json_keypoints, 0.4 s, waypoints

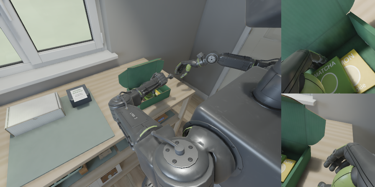R 466 -338 916, 10 49 -86, 99 -10 6, 31, tips 15 24 124, 21 70 125, 4 70 125, -13 70 122, -27 72 109. L 516 -121 809, -1 0 -100, -100 6 1, 96, tips 15 9 124, 21 -102 125, 4 -103 125, -12 -103 122, -28 -103 103. Base. Camera 30 326 1425, 58 -45 -68, -59 -80 2
{"right": {"points": [453.2, -396.9, 1019.9, 440.3, -335.1, 914.6, 491.3, -340.3, 917.8], "thumb": [15.0, 23.6, 124.2], "index": [20.7, 70.0, 125.4], "middle": [3.8, 70.0, 125.1], "ring": [-12.7, 70.3, 121.6], "little": [-27.2, 72.1, 109.5]}, "left": {"points": [517.4, -120.9, 929.5, 458.3, -117.3, 810.1, 574.1, -124.0, 808.9], "thumb": [15.0, 8.6, 123.7], "index": [21.0, -102.3, 125.4], "middle": [4.2, -102.8, 125.4], "ring": [-12.5, -103.3, 121.7], "little": [-27.8, -102.6, 103.1]}, "base": [0.0, 0.0, 0.000]}

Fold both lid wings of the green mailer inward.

{"right": {"points": [453.2, -397.0, 1020.1, 440.0, -335.5, 914.6, 492.1, -340.6, 918.2], "thumb": [14.9, 23.7, 124.2], "middle": [3.7, 70.2, 125.1], "ring": [-12.4, 70.9, 121.5], "little": [-28.0, 71.4, 109.2]}, "left": {"points": [500.4, -108.6, 1009.5, 442.2, -104.9, 889.6, 558.0, -112.6, 889.4], "thumb": [15.0, 8.7, 123.6], "index": [21.4, -103.2, 124.9], "middle": [4.2, -102.5, 125.4], "ring": [-12.4, -103.2, 121.5], "little": [-27.6, -100.9, 104.3]}, "base": [-0.3, -0.4, 0.000]}
